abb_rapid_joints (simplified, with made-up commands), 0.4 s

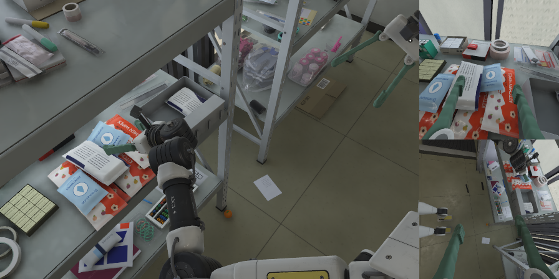R joints 139 38 -67 139 -75 14 -79, 416 -79 365, 27 49 -83, 92 10 37, 124. L joints 82 36 -56 83 -27 -62 -97, 840 363 124, 80 25 -55, 22 -97 -12, 116. Torso joints 462. Camera 205 592 940, 45 -40 -80, -67 -74 0
T_ROB_R: MoveAbsJ [139.1,38.4,-67.0,139.0,-75.2,14.2,-79.2], v10, fine, tool0;
T_ROB_R: g_MoveTo 124.0;
T_ROB_L: MoveAbsJ [82.4,36.5,-55.6,83.0,-26.8,-62.2,-96.8], v10, fine, tool0;
T_ROB_L: g_MoveTo 115.9;
Set_torso [462.3];

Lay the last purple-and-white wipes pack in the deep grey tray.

T_ROB_R: MoveAbsJ [139.0,38.4,-67.0,139.0,-75.2,14.2,-79.3], v10, fine, tool0;
T_ROB_L: MoveAbsJ [81.6,43.9,-58.0,83.8,-23.4,-58.4,-98.6], v300, fine, tool0;
T_ROB_L: g_MoveTo 119.9;
